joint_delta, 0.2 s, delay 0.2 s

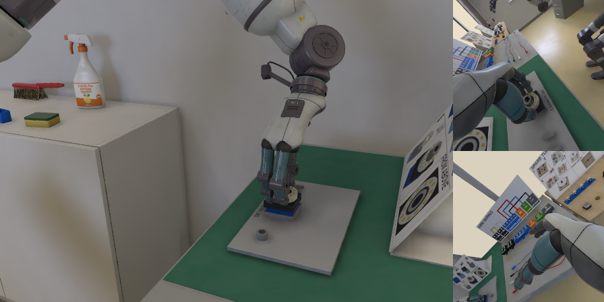R joints 82 29 -16 121 70 -86 94, 700 -41 282, -9 93 -36, 93 -5 -36, 119, tips 21 -14 152, 30 130 154, 6 130 155. L joints 26 132 -42 101 8 55 56, 478 633 63, 0 1 -100, -40 92 0, 44, tips 20 -25 153, 34 -89 155, 9 -90 154. Torso joints 292. Camera 943 123 406, -72 59 -37, 64 76 -4

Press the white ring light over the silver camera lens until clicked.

R501500499499500500500500 L496495502499499496499484t503472494i499513498m500513497
